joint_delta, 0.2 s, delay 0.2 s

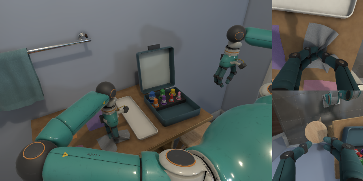R joints 124 115 -61 131 121 -101 -29, 351 -333 140, 0 1 -100, 17 98 1, 31, tips 0 -24 146, 12 23 147, -12 23 146. L joints 110 82 -65 119 -83 91 -122, 475 231 21, 1 -1 -100, -100 10 -1, 0, tips 0 8 144, 12 -7 146, -12 -5 146. Torso joints 267. Camera -40 427 593, 71 -45 -54, -56 -83 -5

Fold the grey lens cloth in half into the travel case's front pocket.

R500500500500500500500501t500499500i500499500m500500500 L499500500499500499499543t500528502i500472502m500472502
